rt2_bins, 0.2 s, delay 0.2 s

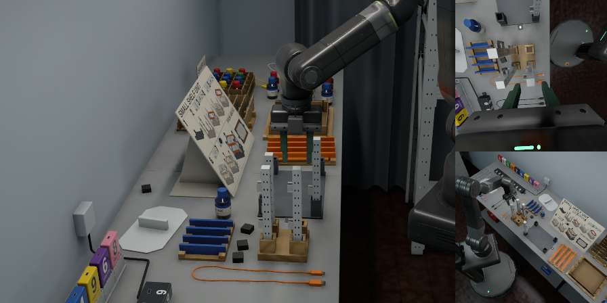R 379 279 273, 0 -1 -100, -88 -47 0, 44. Base. Camera -358 1453 936, 57 -71 -42, -80 -60 -5

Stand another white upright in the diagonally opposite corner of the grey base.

0 128 128 124 128 128 128 154 128 128 128
